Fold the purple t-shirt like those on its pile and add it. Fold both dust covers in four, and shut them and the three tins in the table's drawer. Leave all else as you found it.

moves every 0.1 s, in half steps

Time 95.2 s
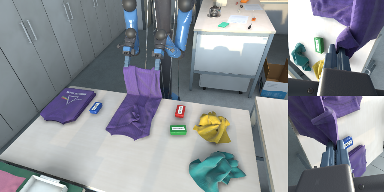C539 R455670533480579442474439425006e465682624 L506670515480579442526562574004e554682593

B530500500
B533500500
B535500500
B536500500
B537500500
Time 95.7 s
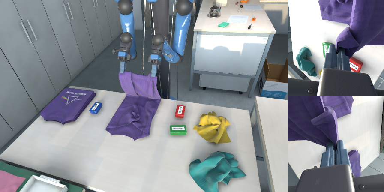C539 R448670515480579442474439425006e459682606 L499670497480579442526562575004e548681575

B536500500
B533500499
L501498502 B530500499
B526500500
B521500500
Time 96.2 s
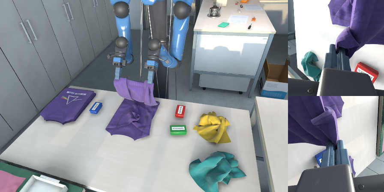C539 R442670498480579442474439425006e453682589 L494670481480579442526561575004e542681558

B515500500
B509500500
hold
hold
hold
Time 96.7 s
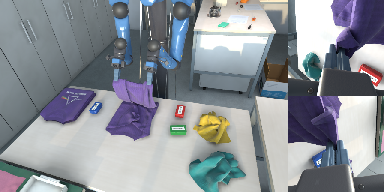C539 R441670496480579442474439425006e451682585 L493670478480579442526562575004e541681554

hold
hold
hold
hold
hold
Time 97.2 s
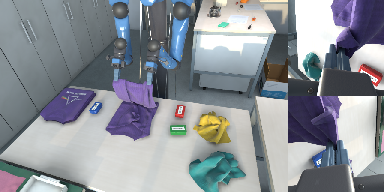C539 R441670495480579442474439425006e451682585 L492670478480579442526561575004e541681554

R497506492504500499500 L497506492504500499500
R493514479506500498500 L493514479508500497500
R490522470508500497500 L490522470509500497500
R488528466511500496500 L488528466509500497500
R488530464513500495500 L488530464511500496500
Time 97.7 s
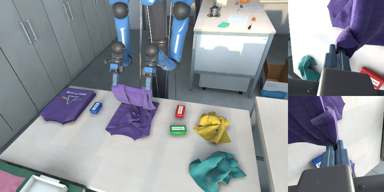C539 R439676489482584449473446421006e451680579 L490676471482584448527555579004e538680549

R486532465513500495500 L488532464513500495500
R487536462513500495500 L486536465515500495500
R486540460513500495500 L487540462515500495500
R486544460515500495500 L487544462515500495500
R487546462517500494500 L487546462515500495500
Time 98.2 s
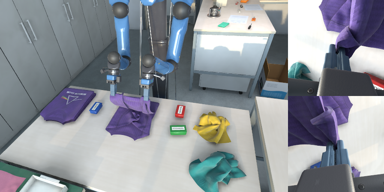C539 R435687478487591461470459414006e448677569 L486687460487591461530541586004e533677539

R488548464517500494500 L487548462517500494500
R488550466517500494500 L488550464519500493500
R488552466517500494500 L489552468519500493500
R487552469519500493500 L490554470517500494500
R491554474519500493500 L490554472517500494500
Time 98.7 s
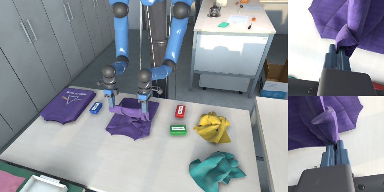C539 R431702468492597479468477408006e446671557 L483702451493597478532523592004e528671529

R493552475517500494490 L492552475517500494500
R493550479515500495500 L493550481517500494500
R495548485515500495500 L495548485515500495500
R497546491515500495500 L496544489516500497500
R497540491513500495500 L497540491514500497500
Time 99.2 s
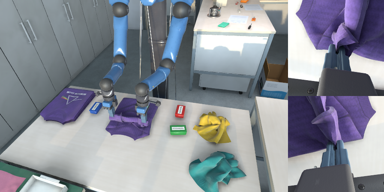C539 R430716463498600494467493406005e443664547 L481716446498600495533506594004e524663519

R497534492511500496500 L498534494511500496500
R499528496511500496500 L499528496509500497500
R500516500 L499516498
L500504500502500499500
R501498502
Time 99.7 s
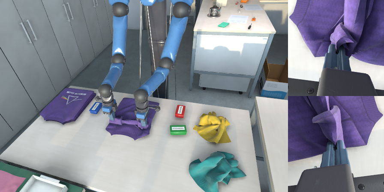C539 R430721463500600500467500405005e442659542 L481721445500600501533500595004e521659514

L501498502
hold
hold
hold
hold
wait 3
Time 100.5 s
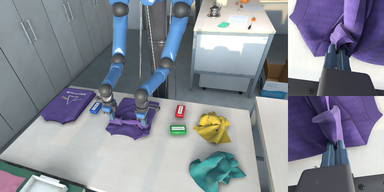C539 R430721463500600500467500405005e442659542 L481721445500600500533500595004e521659514

hold
R501500504 L501500504 B501500500
R503500508 L503500508 B503500500
R504500511 L504500511 B506500500
R505500515 L505500515 B508500500
R507502519 L507502519 B510500500
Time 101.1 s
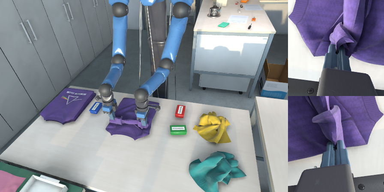C539 R430721463499600500467500406005e442662542 L481721445500600500533500595004e522661514

R507502521 L507500521 B512500500
R508500525 L508500525 B513500500
R509500526 L509500526 B514500500
R510500528 L510500528 B515500500
R510500528 L510500528 B515500500
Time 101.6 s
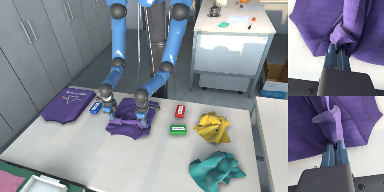C539 R430721463499600500467500405005e441667542 L481721445500600500533500595004e523667513

R510500528 L510500528 B515500500
R510500528 L510500528 B515500500
R510500528 L510500528 B514500500
R509500526 L509500526 B513500500
R508500523 L508500523 B512500500
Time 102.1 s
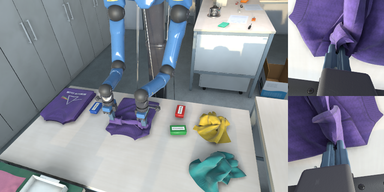C539 R430722463500600500467500405005e440672542 L481722445500600500533500595004e523672513

R507498519 L507498521 B511500500
R506500517 L506500517 B509500500
R505500513 L504500511 B506500500
R503500509 L503500509 B504500500
R503498508
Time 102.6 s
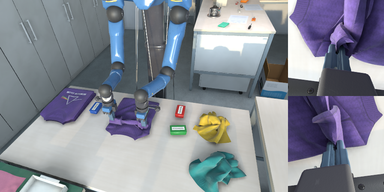C539 R430722462500600500467500406005e439674541 L481722445500600500533500595004e524674512

hold
hold
hold
hold
hold
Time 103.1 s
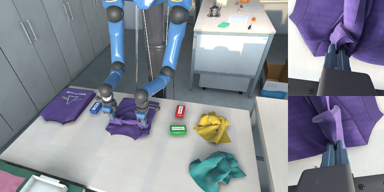C539 R430721463500600500467500405005e439674542 L481721445500600500533500595004e524674512

hold
hold
R499504496506500498500 L499504496506500498500
R497510492509500497500 L497510492509500497500
R497510491511500496500 L497512491511500496500
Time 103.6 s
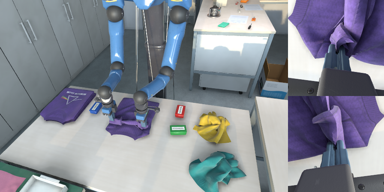C539 R429723462501600505467505406005e438672539 L481723444501600505533495594004e522672509

R497510491511500496500 L497510491511500496500
R497508492511500496500 L498506494511500496500
R498506494511500496510 L499504496509500497504
R499504496509500497503 L499504496508500497500
R499502496508500497506 L499504496508500497507
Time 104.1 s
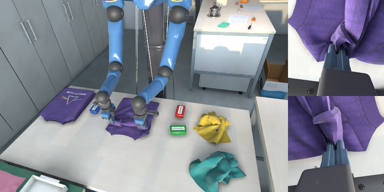C539 R429725460505599515468515407007e437668531 L480725442505599515532485593004e519668503

R499502496505500496500 L499502496506500498500
R499502496505500496500 L499502496506500498512
R499502496506500498500 L499502496506500498500
R499502496504500499514 L499502496504500499506
R498502494500500500500 L498502494500500500500
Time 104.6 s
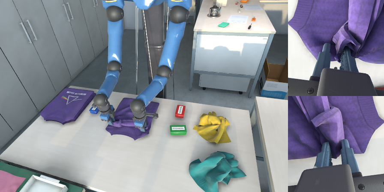C539 R428726459507598519468520407021e436664527 L480726441506598519532480593022e517664499

R497502492496500501506 L497502492496500501505
R497502492494500502500 L499504492494500502500
R497502492494500502505 L497504491494500502505
R497502491494500502500 L496502489494500502500
R496502489494500502500 L496500489494500502500
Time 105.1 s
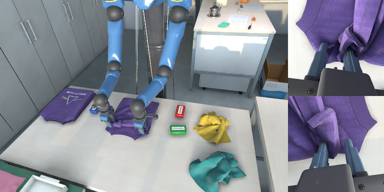C539 R427726456505599514468515407032e436664527 L479726438505599515532485593032e517664498

R495502485492500503500 L495502487492500503500
R494502483492500503503 L495502485492500503503
R493500481492500503500 L493500481492500503500
R493500479492500503500 L492500477492500503500
R492500477492500503500 L493500479492500503500
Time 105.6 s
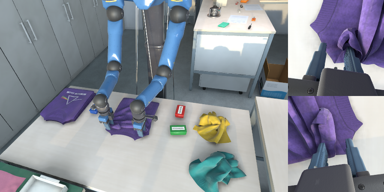C539 R426727451503600507468508406035e436664526 L477727433502600508533492594035e516663497

R492500477492500503500 L493500479492500503500
R492500477494500502500 L492500475494500502500
R492498475496500501500 L492498475494500502500
R492498475494500502500 L492496475
R492496475 L493498475496500501500
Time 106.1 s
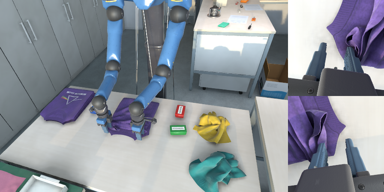C539 R423727444501600502468503405035e435660522 L475726426501600503533497594035e515660494

R493496481496500501500 L493496479494500502500
R495496487494500502504 L495496487494500502505
R499492496494500502500 L498490494494500502500
R501484502494500502508 L501484502494500502508
R504476505494500502500 L503476508494500502500
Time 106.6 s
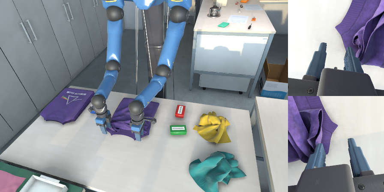C539 R422724442499600498468498405043e435660522 L474724424499600498533503594038e515660494

R505470509494500502503 L504470511494500502511
R505464515494500502500 L505464515494500502500
R505464520494500502500 L507464519496500501500
R505478513 L504478511
R501492504 L501494504
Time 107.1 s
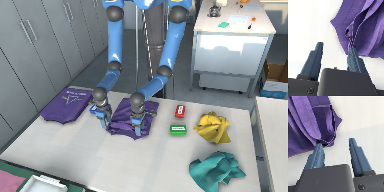C539 R424716445498600493468493406046e436665528 L475716427497600494533507594046e517665499

L500500500
hold
hold
L501498502498500501500
L501498502
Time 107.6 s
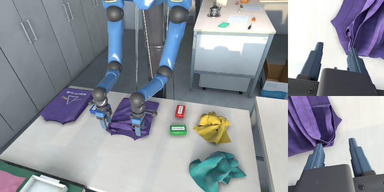C539 R424716445498600493468493406046e436665528 L475716427497600493533507594046e518665500

hold
R503498509500500500512 L501498510502500499513
R510494522502500499500 L507494525
R513492531502500499525 L511492537501500497525
R514492533503500501500 L510492541
